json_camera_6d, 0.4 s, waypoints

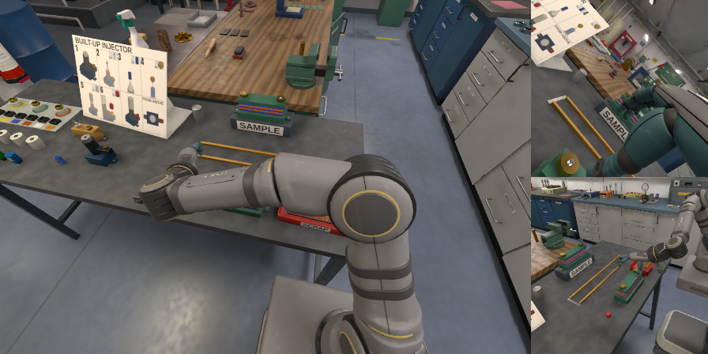R -182 -25 590, 0 23 97, 1 -97 23, 70, tips 12 -2 104, 18 81 105, 4 80 106. Base. Head 13 52. Camera 647, 0 -61 -79
{"arm": {"position": [-0.182, -0.025, 0.590], "rotation": [-1.000, -0.015, 0.000, 0.015, -0.973, 0.231], "gripper": 0.070, "thumb": [0.012, -0.002, 0.104], "index": [0.018, 0.081, 0.105], "middle": [0.004, 0.080, 0.106]}, "base": [0.000, 0.000, 0.000], "head": [0.230, 0.910]}

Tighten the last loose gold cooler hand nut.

{"arm": {"position": [-0.183, -0.027, 0.581], "rotation": [-1.000, 0.014, -0.012, -0.016, -0.982, 0.188], "gripper": 0.070, "thumb": [0.012, -0.002, 0.104], "index": [0.018, 0.081, 0.105], "middle": [0.004, 0.081, 0.106]}, "base": [0.000, 0.000, 0.000], "head": [0.233, 0.911]}
